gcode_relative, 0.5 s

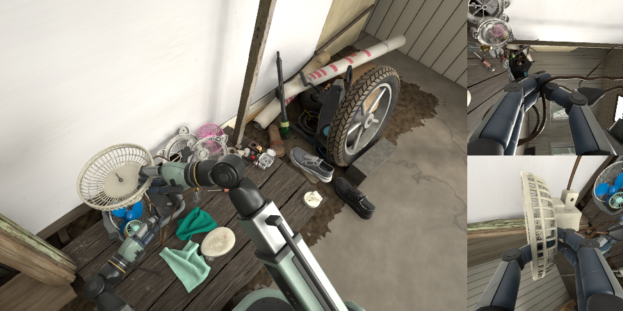R 638 -33 683, 70 55 -46, -35 -30 -89, 0, tips 0 7 138, 12 19 149, -12 18 149. L 627 -37 456, 26 -96 3, -4 2 100, 0, tips 0 -3 143, 12 2 145, -12 3 144. Camera 250 83 1340, 36 -43 -82, -68 -72 8

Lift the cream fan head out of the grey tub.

T2 G91 G1 X0.2 Y0.0 Z5.7 A-6.9 B18.4 C-1.5 S0.0
